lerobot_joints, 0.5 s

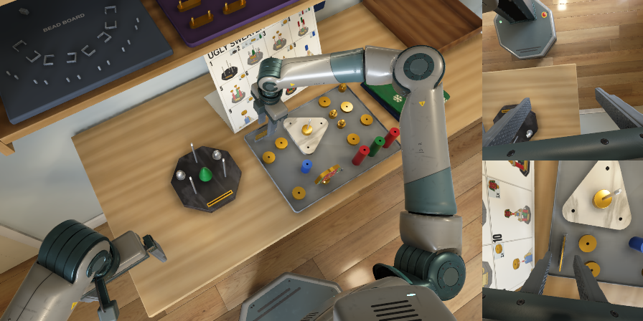R joints 118 33 -127 92 -66 70 140, 651 -229 70, 0 0 -100, -100 4 0, 43. L joints 151 54 -115 119 -48 98 -120, 405 298 312, 0 0 -100, 0 100 0, 128. Torso joints 557. Base. Camera 204 151 1054, 36 -22 -91, -55 -84 -1
{"right_j1.pos": 118.3, "right_j2.pos": 32.5, "right_j3.pos": -126.8, "right_j4.pos": 92.3, "right_j5.pos": -65.7, "right_j6.pos": 69.9, "right_j7.pos": 140.0, "right_grip.pos": 34, "left_j1.pos": 151.5, "left_j2.pos": 54.4, "left_j3.pos": -115.4, "left_j4.pos": 119.3, "left_j5.pos": -48.3, "left_j6.pos": 97.6, "left_j7.pos": -120.2, "left_grip.pos": 100, "t1.pos": 556.7, "forward.pos": 0.0, "left.pos": 0.0, "turn_left.pos": 0.0}

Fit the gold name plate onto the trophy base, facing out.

{"right_j1.pos": 116.7, "right_j2.pos": 32.3, "right_j3.pos": -127.7, "right_j4.pos": 93.0, "right_j5.pos": -67.8, "right_j6.pos": 67.8, "right_j7.pos": 141.2, "right_grip.pos": 16, "left_j1.pos": 151.5, "left_j2.pos": 54.4, "left_j3.pos": -115.4, "left_j4.pos": 119.3, "left_j5.pos": -48.3, "left_j6.pos": 97.6, "left_j7.pos": -120.2, "left_grip.pos": 100, "t1.pos": 556.7, "forward.pos": -0.1, "left.pos": -0.2, "turn_left.pos": 0.0}
